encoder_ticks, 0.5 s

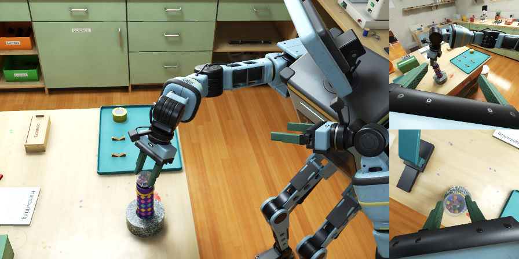R joints 123 11 -72 52 69 -84 -155, 733 -98 213, 40 9 -91, 24 -97 1, 48. L joints 99 39 -22 133 -96 76 2, 432 96 409, 47 -82 -32, -86 -36 -35, 110. Torso joints 354. Camera 1092 644 1091, -44 -63 -65, -85 52 6
3443,2172,1230,2645,2832,1089,289,48,3169,2496,1803,3561,952,2909,2066,110,354

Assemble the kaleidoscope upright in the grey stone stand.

3443,2179,1199,2653,2850,1113,299,43,3173,2495,1804,3559,953,2910,2067,110,353
